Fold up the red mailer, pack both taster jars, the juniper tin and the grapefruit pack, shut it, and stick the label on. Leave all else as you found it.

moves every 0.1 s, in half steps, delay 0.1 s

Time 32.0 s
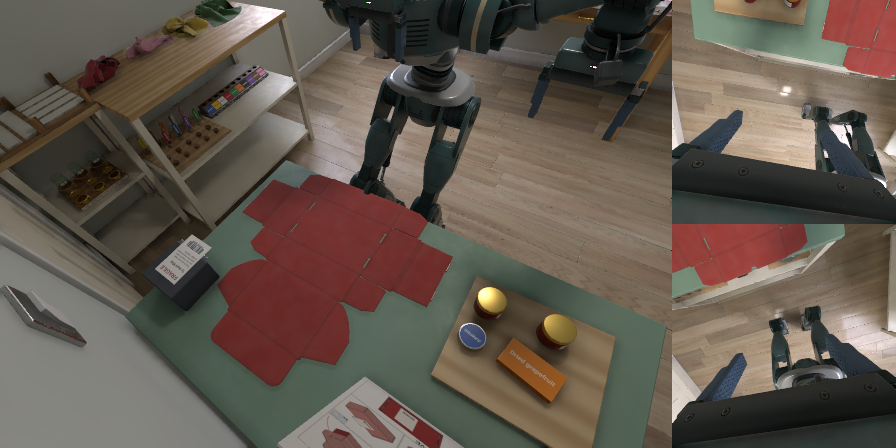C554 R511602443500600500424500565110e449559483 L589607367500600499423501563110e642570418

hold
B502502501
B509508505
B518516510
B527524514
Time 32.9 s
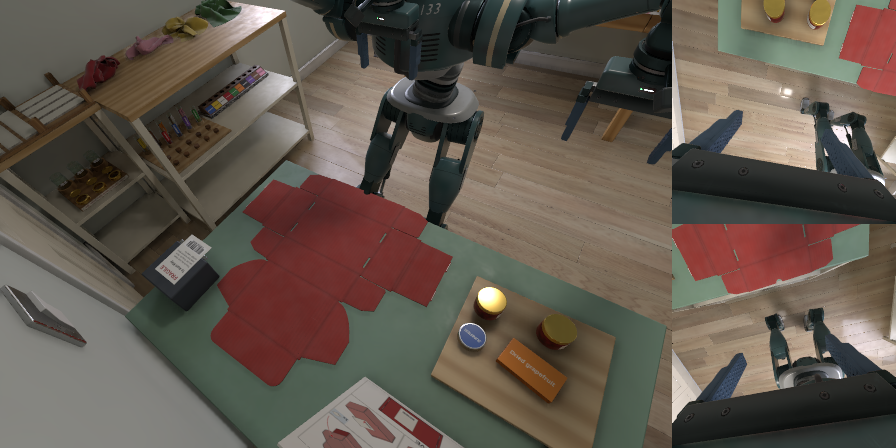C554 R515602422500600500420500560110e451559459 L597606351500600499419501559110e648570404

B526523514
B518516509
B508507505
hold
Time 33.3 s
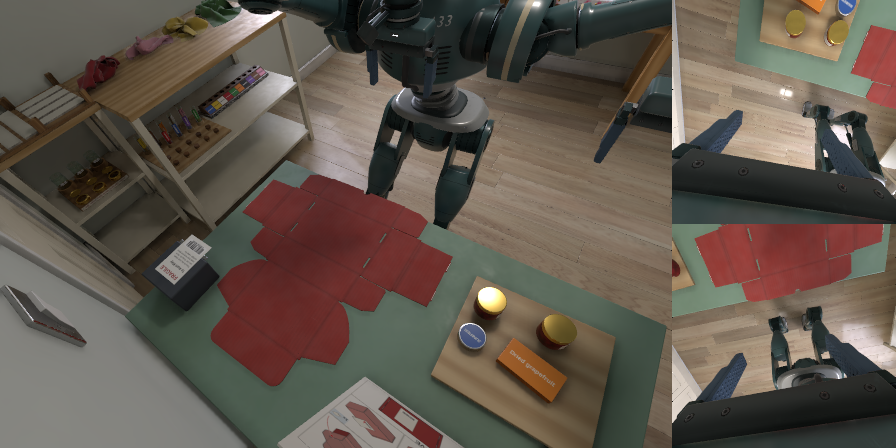C554 R520602404500600501418499557110e454559440 L605607336500600500417500556110e652570393

hold
hold
hold
hold
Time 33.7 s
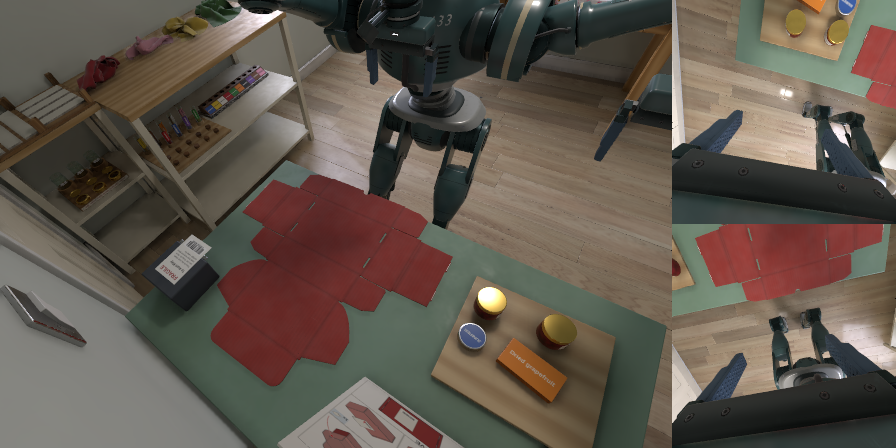C554 R519602405500600500418500557110e454559439 L605606337500600499417501556110e653570393

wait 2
R502500500
R504502500504504496500
R510504501507508487500
R516506503511512479500e488510503
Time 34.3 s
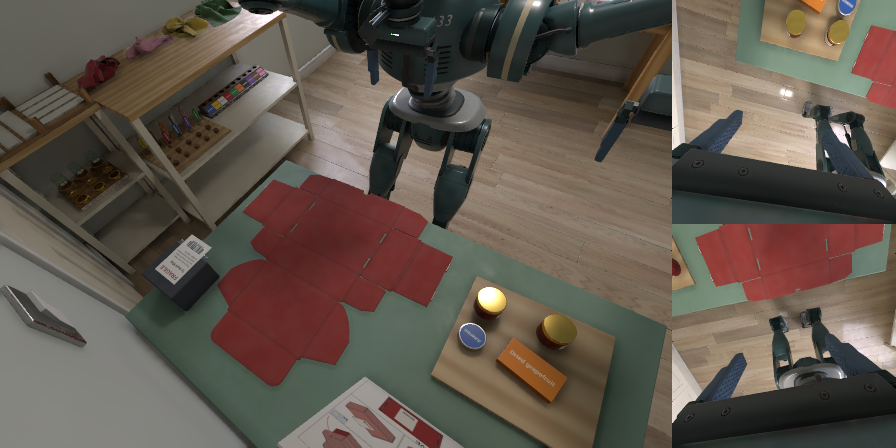C554 R520602405500600501418500557110e454559439 L605606337500600499417501556110e653570392

R522506502514516475500e484510505
R528504502518522469500e482518501
R534502500521528460500e476526502
R536496493527534454500e472530504
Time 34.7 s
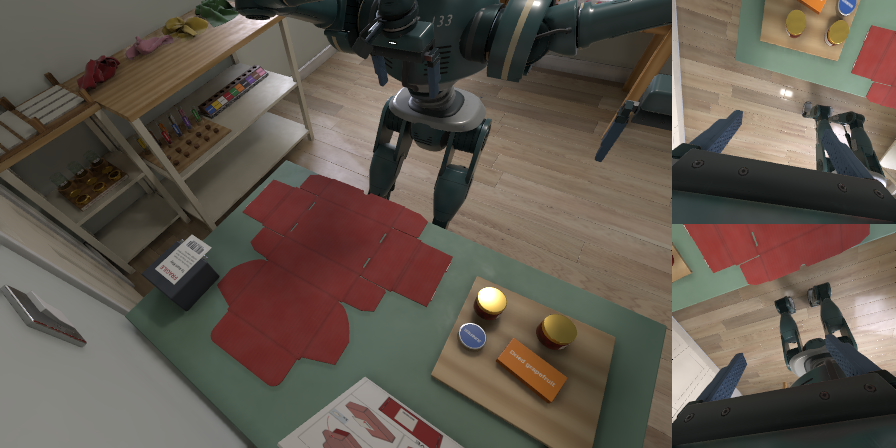C554 R525604405520598510427508567110e451562439 L605606337500600499417501556110e653570392

R539488485532540449500e472534504
R538478475538548445500e470536506
R533468461544554441500e467542508
R522458442548562438500e465548511
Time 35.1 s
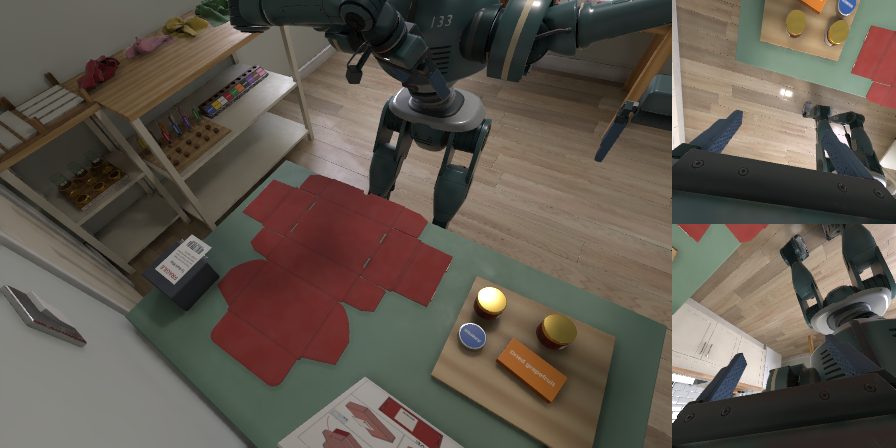C554 R532602403552583518449513585110e445569440 L605606337500600499417501556110e653570392

R504454419555568436500e463552515
R482456397561574431500e463556517
R453464375567580431500e463558521
R417482358573584430500e466560523
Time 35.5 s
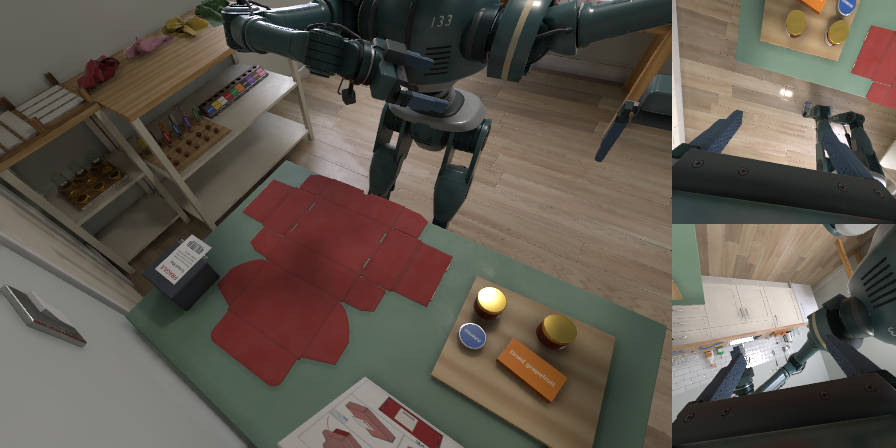C554 R534592386593537504502484599110e438579443 L605606337500600499417501556110e653570393

R378510345579588428500e466560529
R340548341585592426500e466560535
R305592352591594425500e469562538
R282634378593596427500e473566538
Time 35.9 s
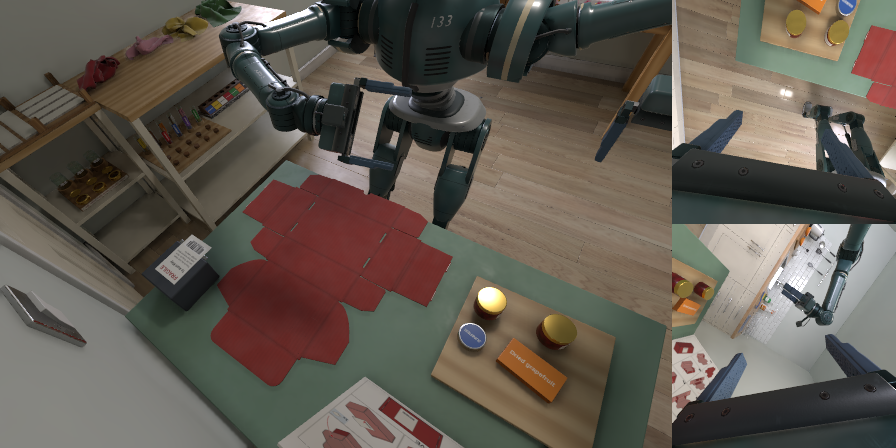C554 R509594354588500452531425558110e431592449 L605606337500600499417501556110e653570392

R287652409587594431500e480554532
R325624437574584440500
R374574449561572451500
R407542459553566456500
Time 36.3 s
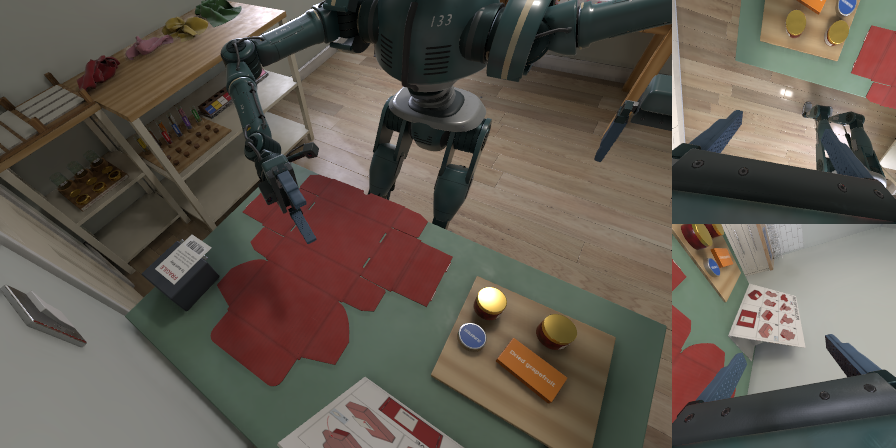C554 R466622333540511409499401487110e427602455 L605606337500600499417501556110e653570392

R414536472551566452500e512484477
R413544492552568448500e512496477
R423552510552566446500e513492481 Le500500500
R438556527550564448500
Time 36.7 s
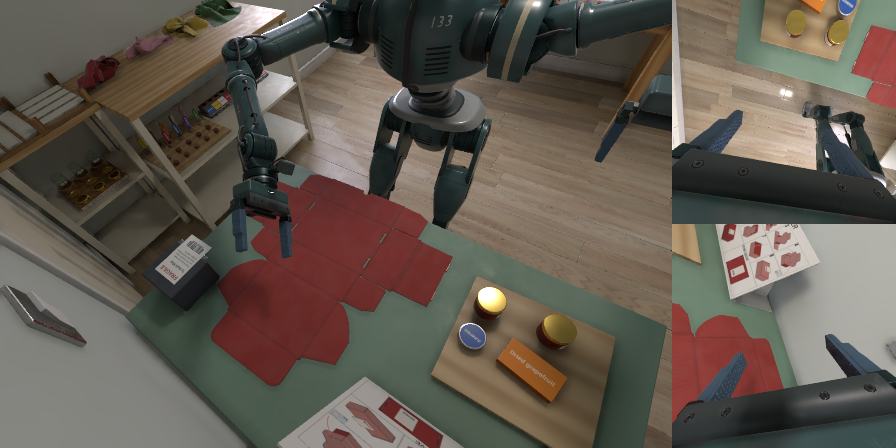C554 R446632328504540408451421463110e429599451 L605607337500600499417501556110e653570392

R447554542548564450500
R444550556546566450500
R443546566543566453500
R447542572539564459500
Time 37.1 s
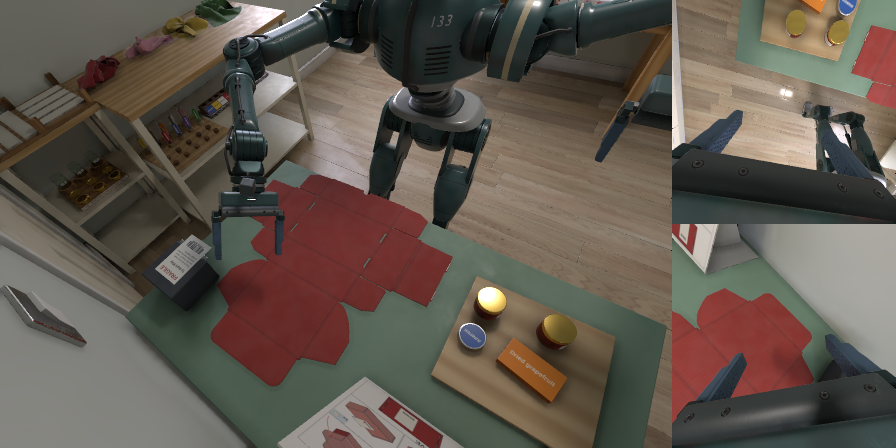C554 R434643336487572432412460476110e431598448 L605606337500600499417501556110e653570392

R455536575537560461500e498508502
R467530575536556465500e498512504
R477526572534552467500e498512504
R485520567532546472500e500510502
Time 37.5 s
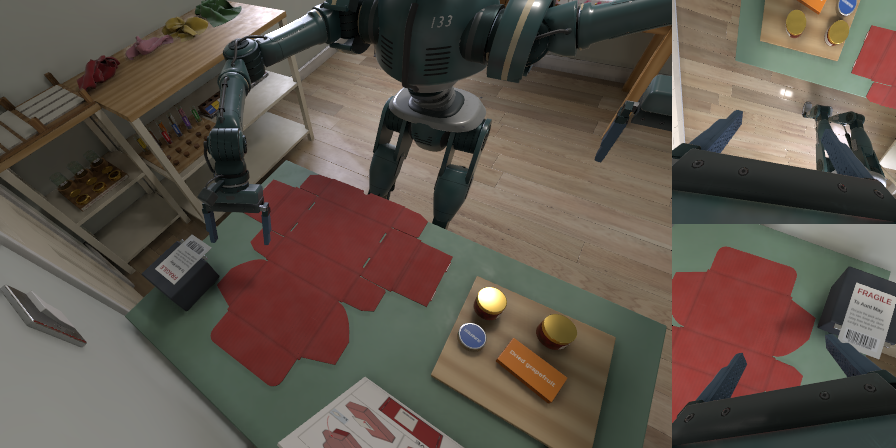C554 R425650350486589457401488507110e430599449 L605607337500600499417501556110e653570392

R491514563528540476500e498508502
R498510556526534478500e498504504
R500508548523528482500e500506498
R501502538519524485500
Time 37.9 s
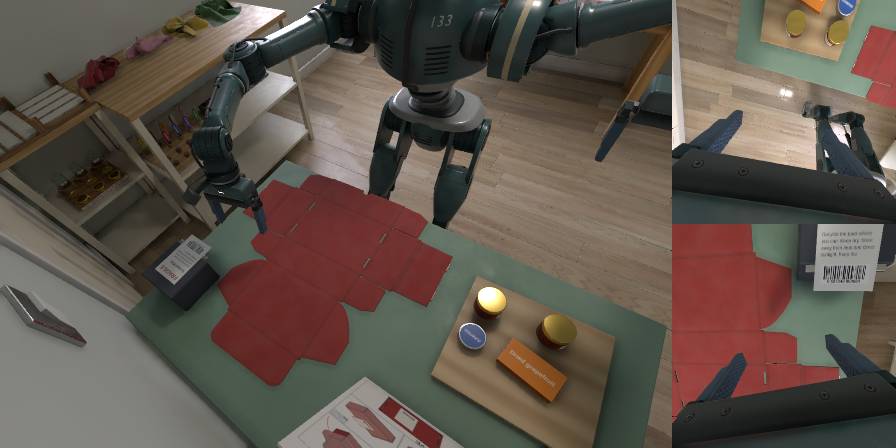C554 R423654366497598483409504541110e430601450 L605606337500600499417501556110e653570392

R502500530515518489500
R502502524511512491500
R501500514508508493500
R501500508
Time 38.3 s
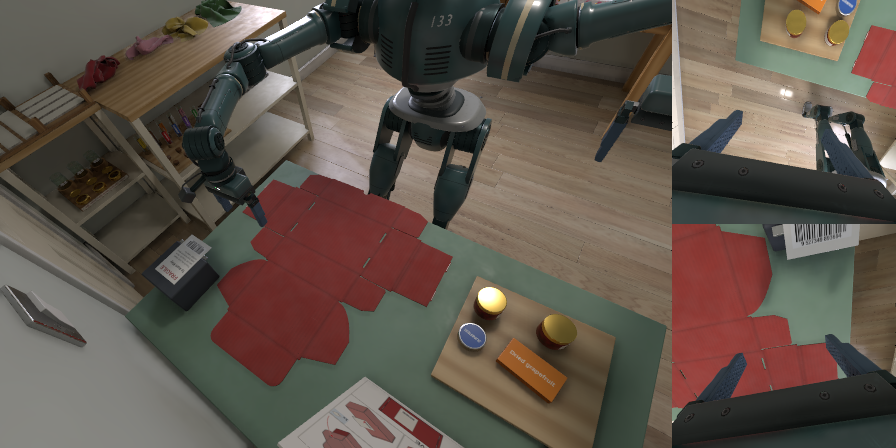C554 R423655372504600494416506554110e430602450 L605606337500600499417501556110e653570392

hold
hold
hold
L467512512496500502500
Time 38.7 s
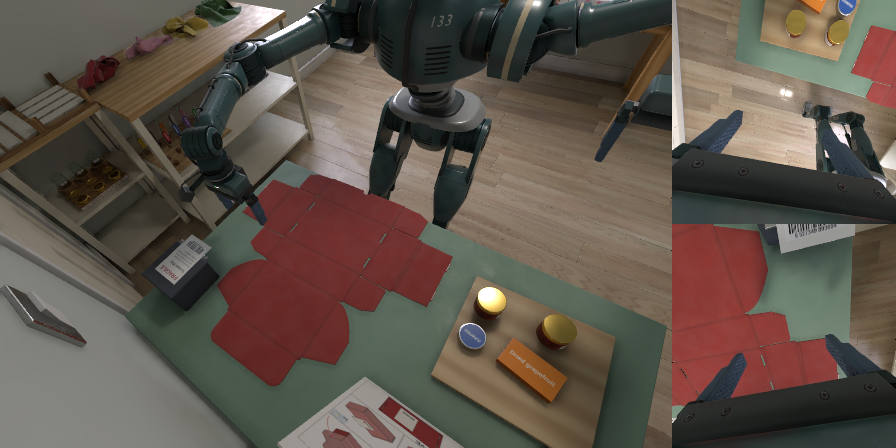C554 R423655374506600496417507556110e430602450 L605606337500600499417501556110e653570392

L432526525492500505496
L404536533490500507500
L391542538489500509500
L385544543489500509500
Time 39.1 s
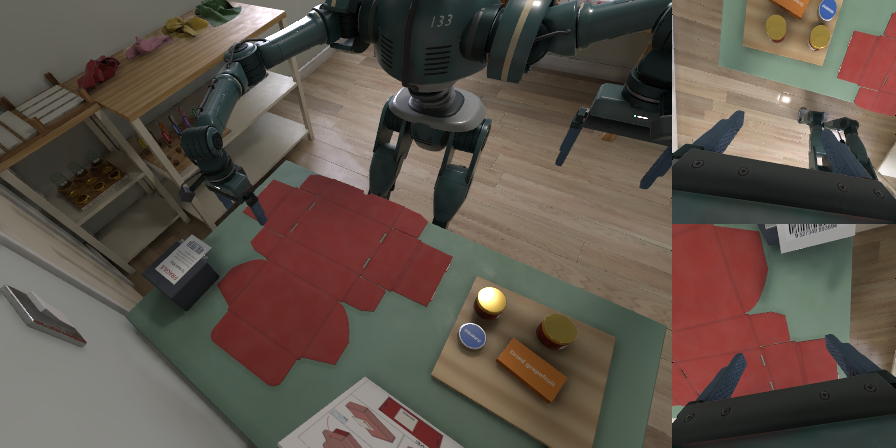C554 R423655373506600496417507556110e430602450 L590612342497600493417501556106e651569391

L383544543489500509496
L383542541489500511500
L385542541487500511497
L385542541487500511500
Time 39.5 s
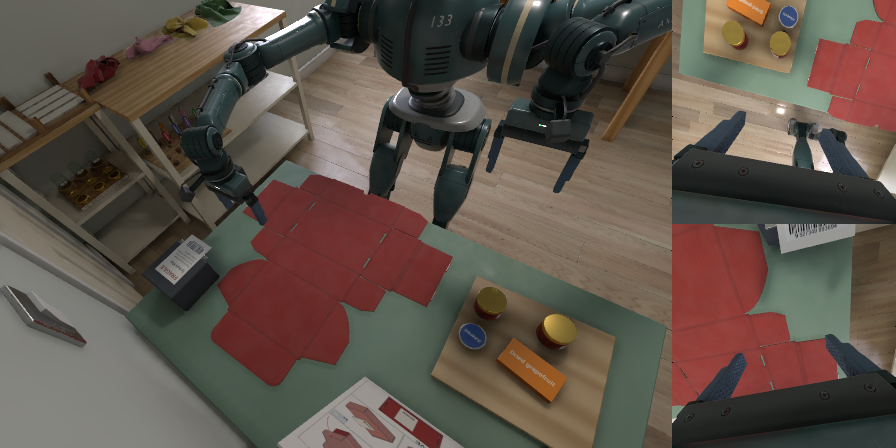C554 R423655373506600496417507556110e430602450 L565621351491598485417501556099e642560385

L383544541487500511500
L383544541489500511500e388462454
L385544541489500511496e391498438
L385544541489502511500e387522432
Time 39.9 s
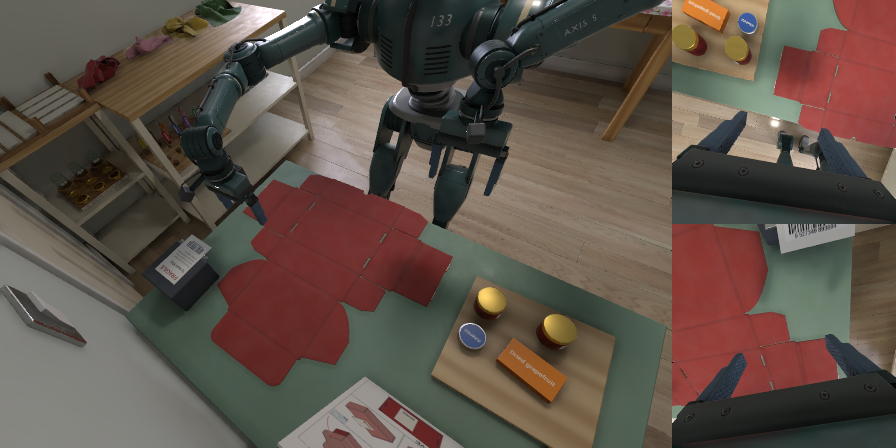C554 R423655374506600496417507556110e430601450 L541630360486596475417502555095e620547378

L385542541489502511497e381534437
L400536535491502511500e398544445
L422528528493502509500e426572443
L435524523492502507500e443612432
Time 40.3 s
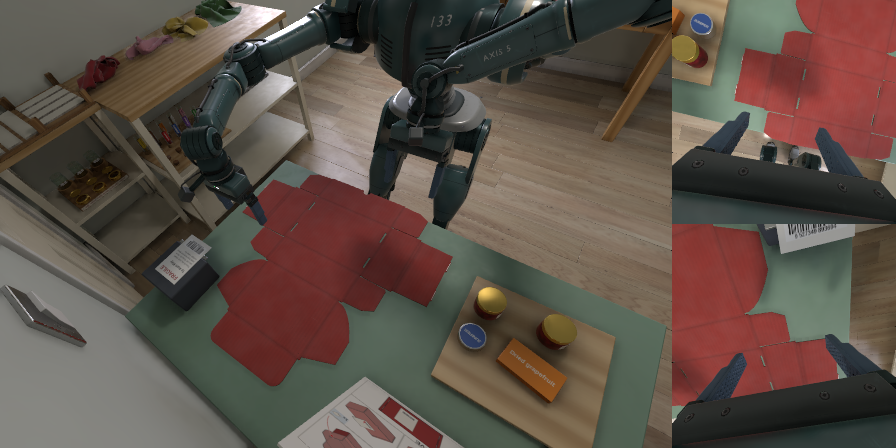C554 R423655373506600496417507556110e430602450 L519639368480593468417501556092e596553365

L447520516494500506500e459622439
L470510506e480574469
L492502501498500502497e495524492
L500498502498500502497
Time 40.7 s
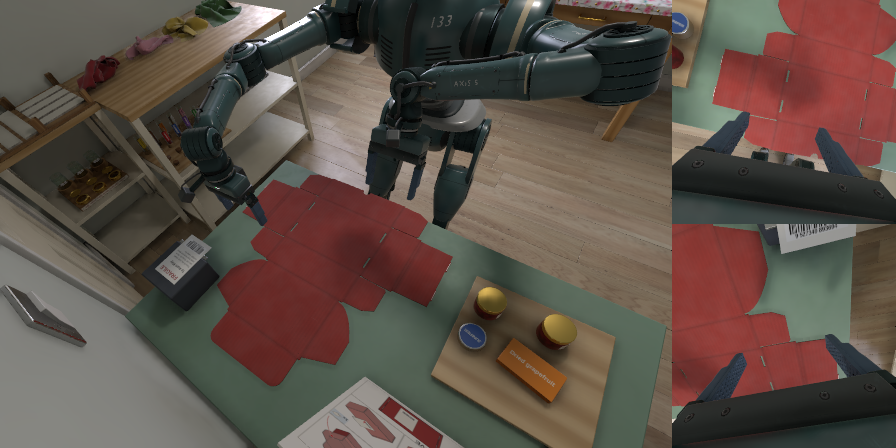C554 R423655373506600496417507556110e430602450 L510642370477591466417500556092e587573355

hold
hold
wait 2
L500500498
L504498494
